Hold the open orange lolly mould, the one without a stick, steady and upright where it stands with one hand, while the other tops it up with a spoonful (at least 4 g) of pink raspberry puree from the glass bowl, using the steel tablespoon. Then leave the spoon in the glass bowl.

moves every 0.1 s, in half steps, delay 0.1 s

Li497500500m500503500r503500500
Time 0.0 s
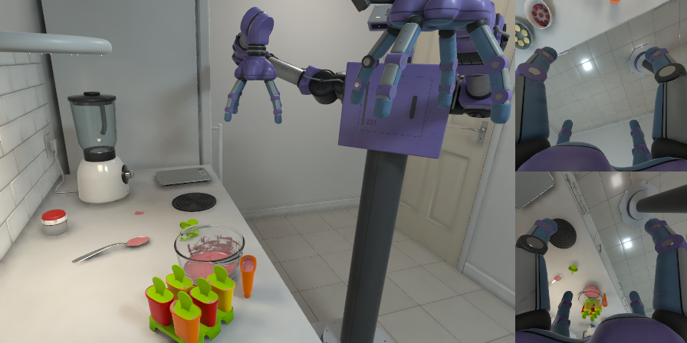C519 R499543521500600500565500424195t500390679i609500679m500609679r391500679 L562515381500600500435500576195t500610679i610500679m500390679r390500679

Li491500502m500509502r509500502
Li481500505m500519505r519500505
Li481500505m500519505r519500505
Li481500504m500519504r519500504
Li481500502m500519502r519500502
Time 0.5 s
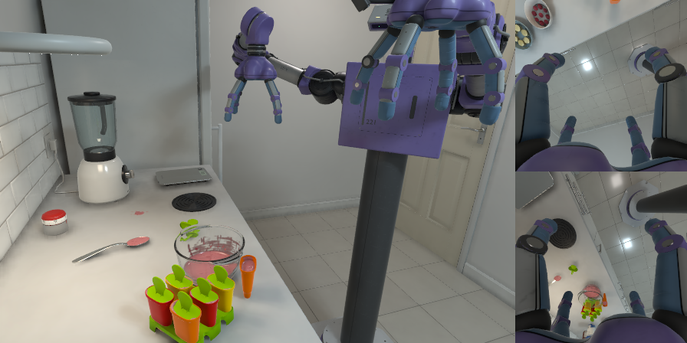C519 R499543521500600500565500424195t500390679i609500679m500609679r391500679 L562515381500600500435500576184t500610679i594500683m500406683r406500683

Li481500502m500519502r519500502
Li481500501m500519501r519500501
Li482500500m500519500r518500500
Li487500499m500519499r513500499
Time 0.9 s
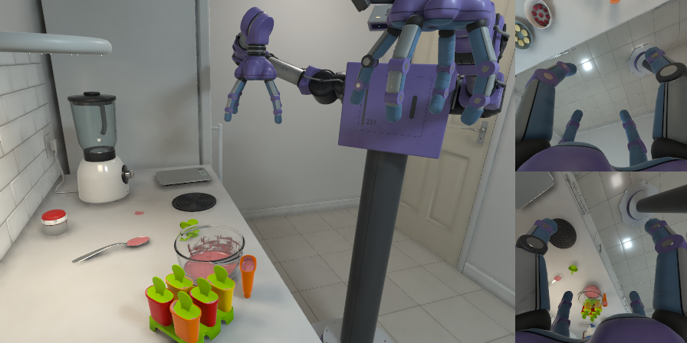C519 R499543521500600500565500424195t500390679i609500679m500609679r391500679 L562515381500600500435500576161t500610679i571500686m500429686r429500686

Li491500498m500518498r509500498
Li494500498m500518497r506500498
Li495500498m500518496r505500498
Li495500497m500518495r505500497
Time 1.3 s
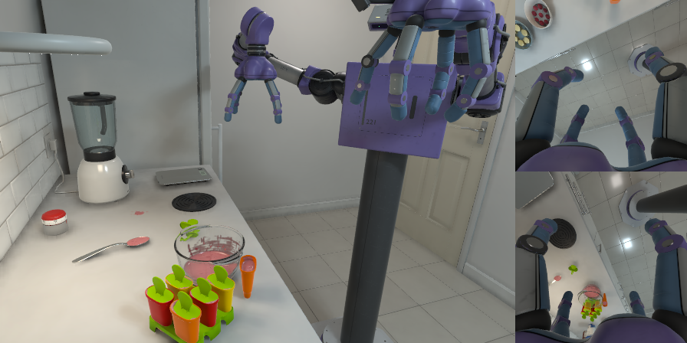C519 R499543521500600500565500424195t500390679i609500679m500609679r391500679 L562515381500600500435500576139t500610679i557500684m500451684r443500684

Rt500500498i498500499m500498499r502500499 Li495500497m500517494r505500497
Rt500517505m500481505r519500505 Li495500497m500517493r505500497
Rt500529508i497500500 Li495500498m500516493r505500498
Rt500529507i494500501m500481504r519500504 Lm500516492
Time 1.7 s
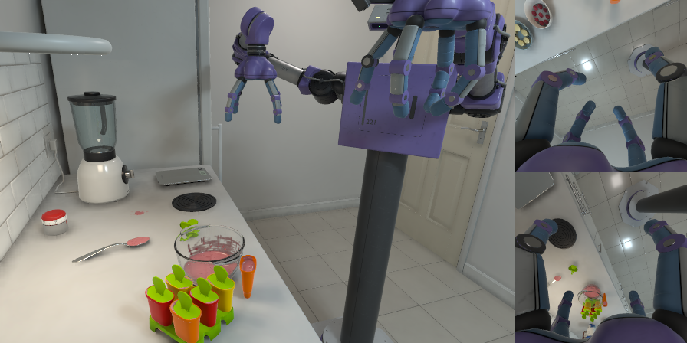C519 R499543521500600500565500424191t500394679i607500679m500604680r396500680 L562515381500600500435500576117t500610679i550500680m500473677r450500680

Rt500529504i493500501m500481503r519500503 Li498500499m500515491r502500499
Rt500530501m500481502r519500502 Lm500515490
Rt500529499i494500500m500481501r519500501 Lm500514490
Rt500529496i494500500m500481500r519500500 Lm500513489
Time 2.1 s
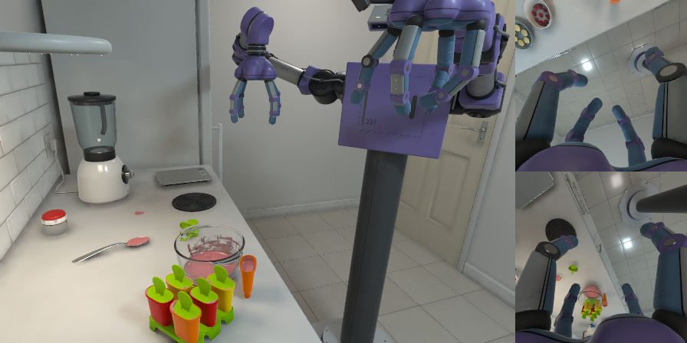C519 R499543521500600500565500424126t500434687i601500679m500580685r420500685 L562515381500600500435500576099t500610679i547500679m500492667r453500679

Rt500528494i494500500m500481499r519500499 Lm500513488
Rt500522493i494500499m500482498r518500498 Lm500512488
Ri495500500m500483498r517500498 Lm500511487
Rm500485498r515500498 Lm500510487
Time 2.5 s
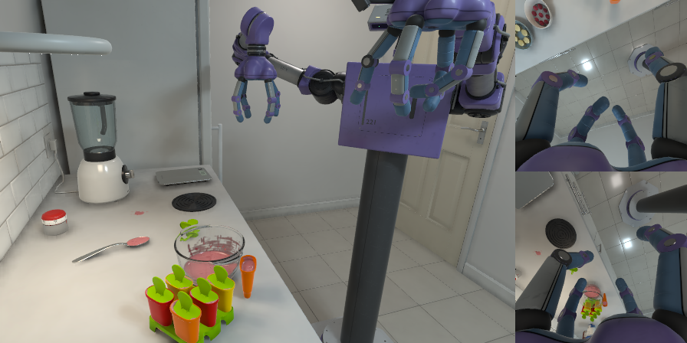C519 R499543521500600500565500424067t500470681i593500679m500557684r443500684 L562515381500600500435500576083t500610679i547500679m500508653r453500679

Rm500487498r513500498 Lm500510486
Ri499500500m500487498r513500498 Lm500509486
R494502490496498498500m500487498r513500498 L492510499m500508486
R484504474490496498500m500488498r512500498 L479528500501500504500m500505489
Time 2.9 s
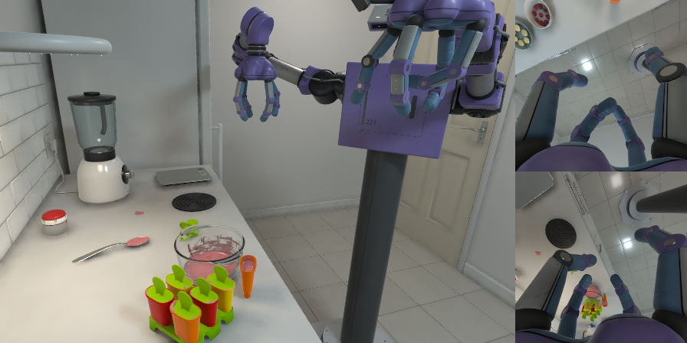C519 R499543521500600500565500424045t500475679i590500679m500540682r460500682 L562515381500600500435500576070t500610679i547500679m500520636r453500679

R471510454482494494500m500489497r511500497 L459554501502500506500
R462512436474492493500m500493498r507500498 L446576504503500510500
R454514424469492492500 L439590505505500512500
R454516421468492493500 L437594506506498516500
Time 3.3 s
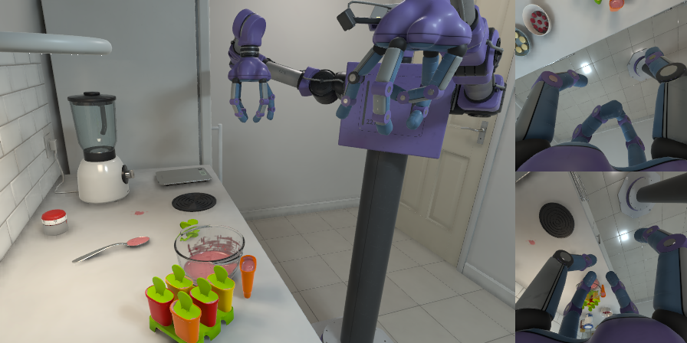C519 R494544512504599488568489428032t500475679i590500679m500526679r474500679 L555525381496600501435496576066t500610679i547500679m500525626r453500679

R456516422468490493500 L443594506507496518500
R453518422468490493500 L445596507507494520500
R450520422468490493500 L445598507507490520500
R454520424466490494500 L448598507508490522500
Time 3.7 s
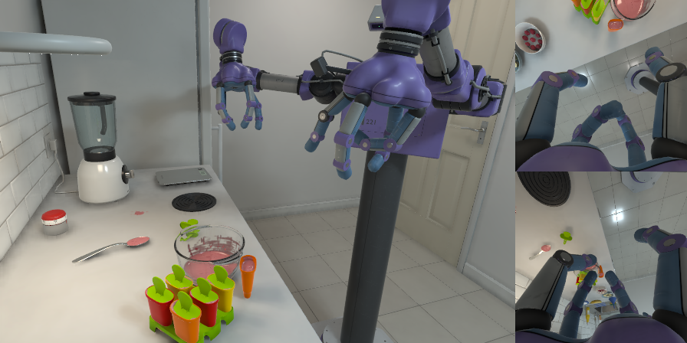C519 R484548495512594468572469437030t500475679i590500679m500525679r475500679 L542544382484599505434485573065t500610679i547500679m500525626r453500679

R452522425468490496500 L451598507511488525500
R451524426466490497500 L453600506510486528500
R451528426466490497500 L455602506512484529500
R450528432466490500500 L460600508514482532500
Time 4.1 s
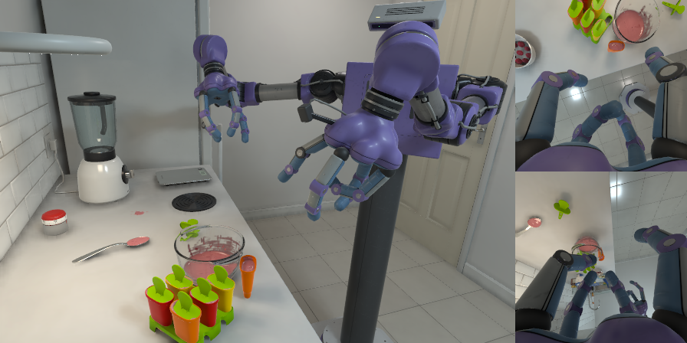C519 R475552479520583448574453452030t500475679i590500679m500525679r475500679 L531565384467594509431469566065t500610679i547500679m500525626r453500679

R450528435467490501500 L467594507514482532500
R449530436468490506500 L471588506517482533500
R448530442468490509500 L474576509517484533500
R448530444469490510500 L478570511519486531500
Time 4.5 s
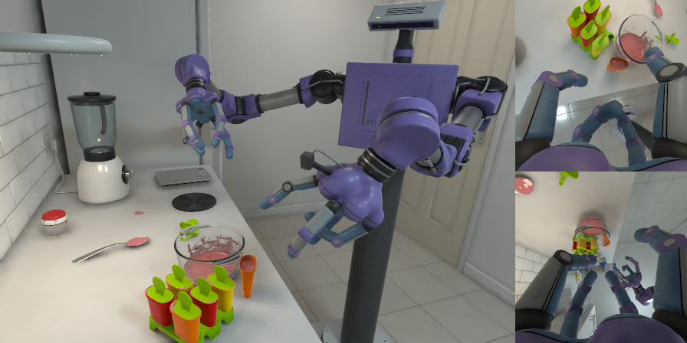C519 R465558465525569433577444471030t500475679i590500679m500525679r475500679 L523584385445583513433448553065t500610679i547500679m500525625r453500679

R446530449469492513500 L482562513520486530500
R445528450469494516500 L485554513523486530500
R441526455471494519500 L489544515524488529500
R438524458474496522500 L492536515524490529500
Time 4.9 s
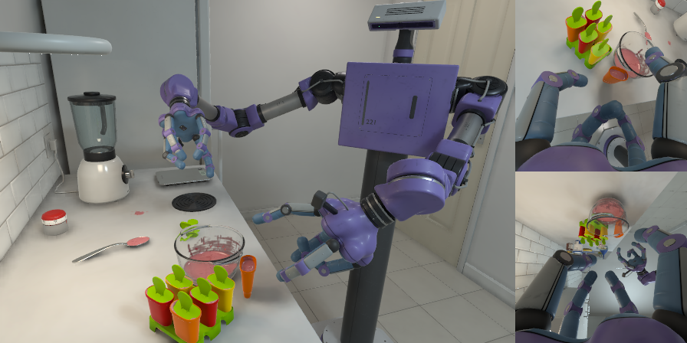C519 R455564453526555421583445489030t500475679i590500679m500525679r475500679 L518597388427567517442428537065t500610679i547500679m500525625r453500679

R437522459475498523500 L494530515526490528500
R435520463478500526500 L494524515528492526500
R430520467480500530500 L496516511525494523500
R426522468483502530500 L501510507518496519500
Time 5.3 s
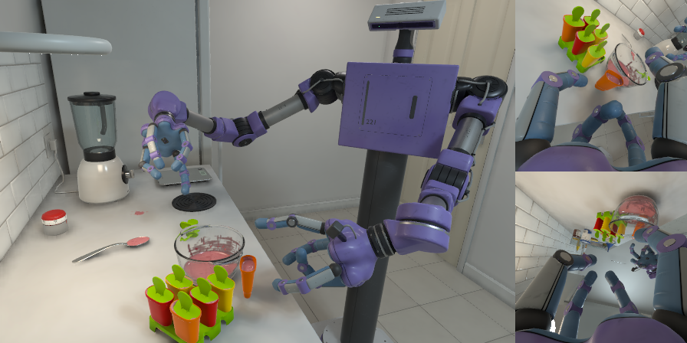C519 R442568444521544412591458500030t500475679i590500679m500525679r475500679 L516602391415547521456412519065t500610679i547500679m500525625r453500679

R422522466487504532500 L501504504512496511500
R418522467490508532500 L500500503505498506500
R416526466496510532500
R416530466501512533500
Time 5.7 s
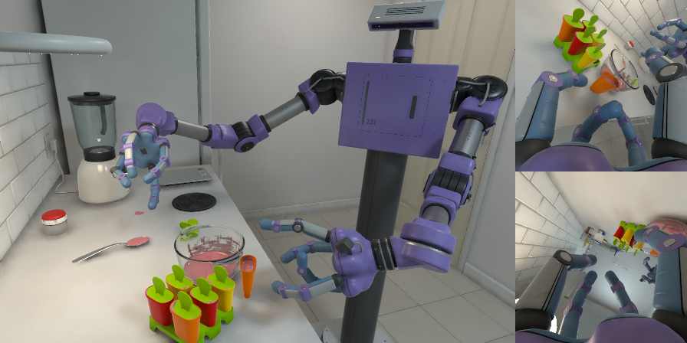C519 R426573437511538408598479503030t500475679i590500679m500525679r475500679 L516603392410537523464407509065t500610679i547500679m500525625r453500679

R420534460507512530500
R424540457513512528500
R436546452518512524500
R449550446524514522500
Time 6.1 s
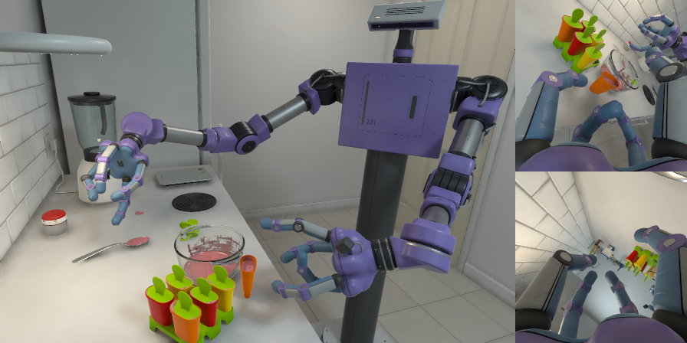C519 R409580428497542409600500496030t500475679i590500679m500525679r475500679 L516603392410537523464407509065t500610679i547500679m500525625r453500679

R469544450526512515500
R484532459522508510500
R491518476514506507500
R495508491
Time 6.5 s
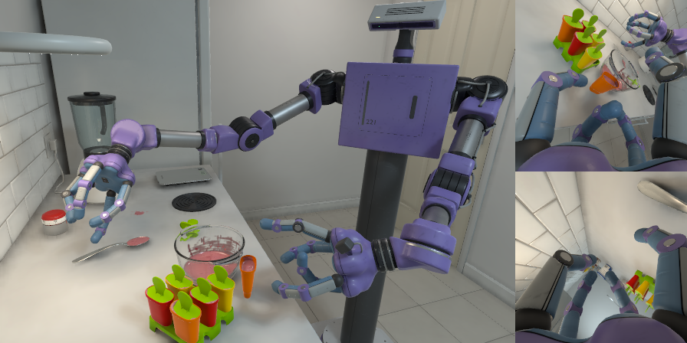C519 R402590418486554417599512492030t500475679i590500679m500525679r475500679 L516603392410537523464407509065t500610679i547500679m500525625r453500679

hold
hold
hold
R502512499
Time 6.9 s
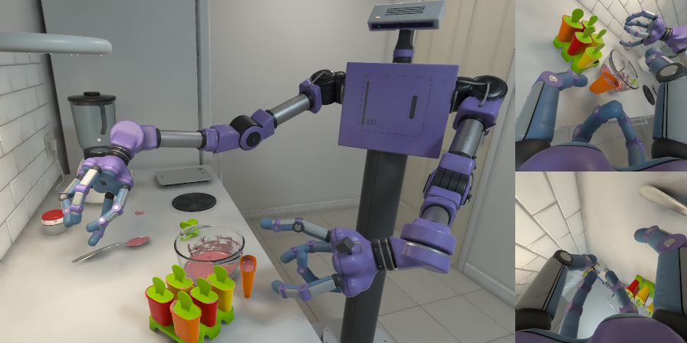C519 R401591417484555418598514490030t500475679i590500679m500525679r475500679 L516603392410537523464407509065t500610679i547500679m500525625r453500679

R503526497
R506542495
R506546495
R505540496
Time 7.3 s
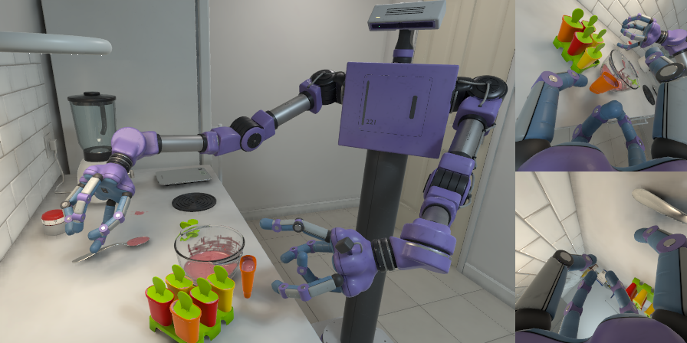C519 R402597416484556418599514490030t500475679i590500679m500525679r475500679 L516603392410537523464407509065t500610679i547500679m500525625r453500679

R500528500
R500520500
R500516500
R500512500
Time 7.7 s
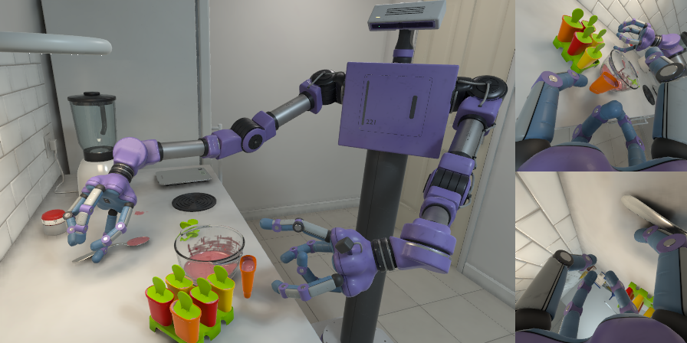C519 R403603416484555418599514490030t500475679i590500679m500525679r475500679 L516603392410537523464407509065t500610679i547500679m500525625r453500679

R500510500
hold
hold
R500504500500500500500
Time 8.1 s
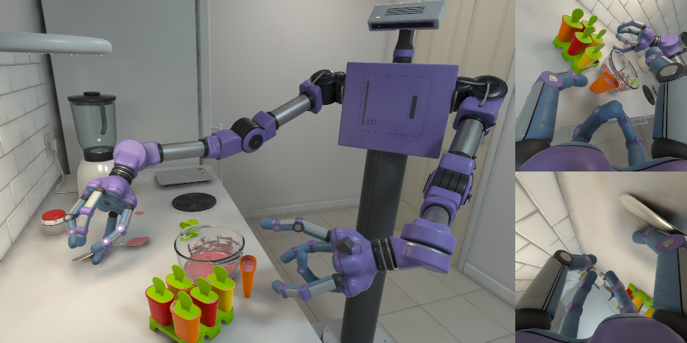C519 R402604416484556419598514490030t500475679i586500679m500525679r475500679 L516603392410537523464407509065t500610679i547500679m500525625r453500679

hold
R500504500500500500500
Ri502500500
hold
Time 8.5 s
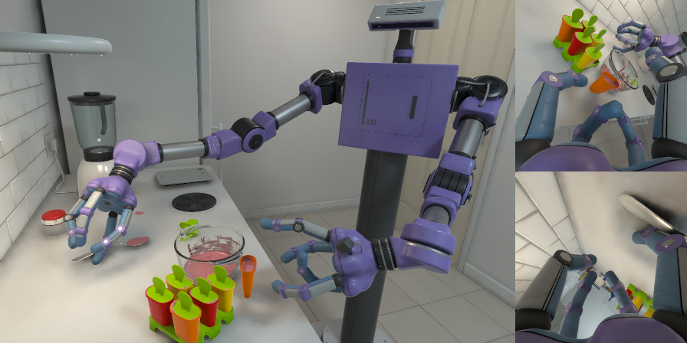C519 R402604416484556419598515490030t500475679i585500679m500525679r475500679 L516603392410537523464407509065t500610679i547500679m500525625r453500679

hold
R502496499
R500490503
R487490519
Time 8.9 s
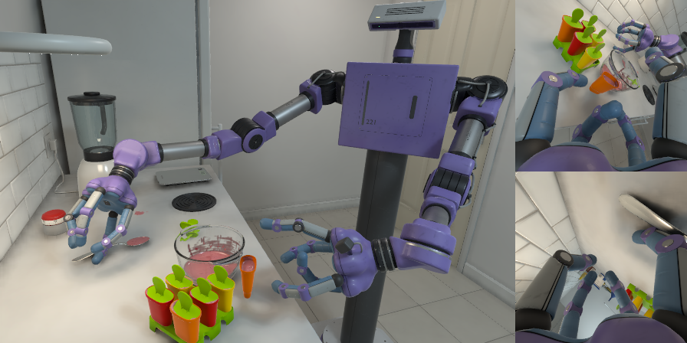C519 R403604416484556419598514490030t500475679i586500680m500525679r475500679 L516603392410537523464407509065t500610679i547500679m500525625r453500679

R474494538
R469500550500498500500
R471500553
R474500556504498499500
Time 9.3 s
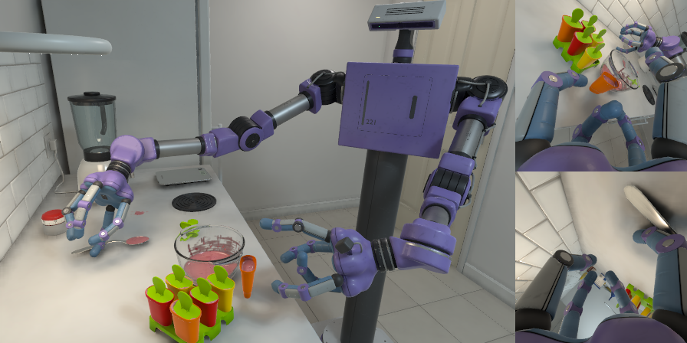C519 R398603424484556419599514491030t500475679i587500679m500525679r475500679 L516603392410537523464407509065t500610679i547500679m500525625r453500679

R480502556507496499500
R487502556509496498500
R493504553510496497500
R497504549513494497500
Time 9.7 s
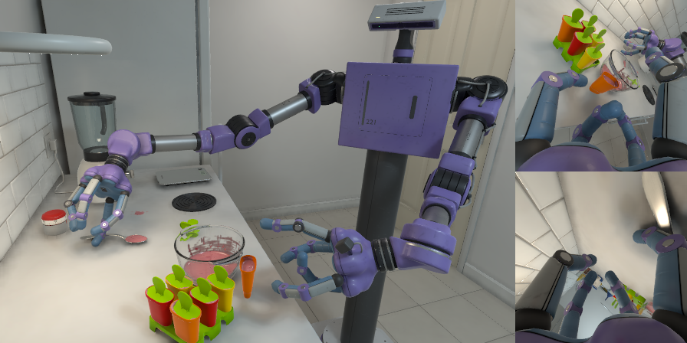C519 R394603435486560421599514493030t500475679i587500679m500525679r475500679 L516603392410537523464407509065t500610679i547500679m500525625r453500679

R503508547517494496500
R510508546519494497500
R516508547519492497500
R521504550512490498500
